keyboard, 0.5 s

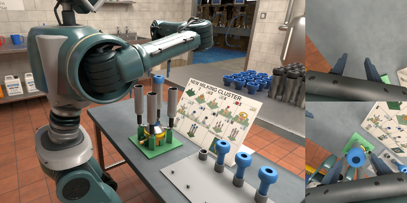R 30 273 947, -1 100 0, 99 1 -11, 78. L -157 466 1154, 0 100 0, 100 0 -9, 46. Base. Camera 601, 0 40 92, 100 -1 0

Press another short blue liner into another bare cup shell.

R> d38 f2 s89
